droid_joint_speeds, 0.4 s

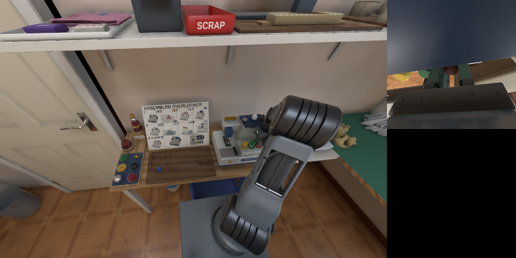R joints 39 25 106 -1 48 -37, 404 -280 172, 0 -1 -100, -3 -100 1, 22. Torso joints 521. Base. Camera 18 156 749, 68 -10 -73, -14 -99 0

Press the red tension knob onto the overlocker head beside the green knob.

[0.00, 0.06, 0.01, 0.00, -0.06, 0.00, 1.00, -0.001, 0.000, 0.000, 0.000]
